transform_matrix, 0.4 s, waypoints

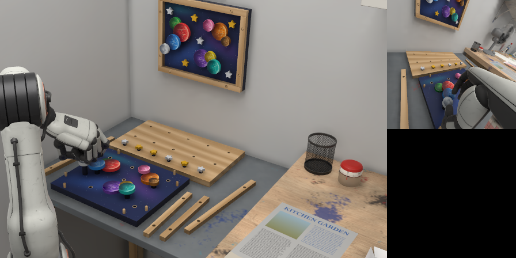R 505 302 79, 23 12 -97, 63 -78 5, 20, tips 25 38 155, 24 96 156, 8 62 105, -14 57 93, -30 55 84. Base. Camera -470 -688 886, 75 47 -46, 55 -84 3
matrix: 0.744 0.629 0.226 0.505 0.619 -0.776 0.122 0.302 0.252 0.049 -0.967 0.079; gripper: 0.020; thumb: 0.025 0.038 0.155; index: 0.024 0.096 0.156; middle: 0.008 0.062 0.105; ring: -0.014 0.057 0.093; little: -0.030 0.055 0.084
base: 0.000 0.000 0.000

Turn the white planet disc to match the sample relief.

matrix: 0.405 0.907 0.115 0.508 0.897 -0.418 0.143 0.302 0.178 0.045 -0.983 0.081; thumb: 0.024 0.037 0.155; index: 0.024 0.095 0.156; ring: -0.014 0.058 0.093; little: -0.030 0.056 0.084
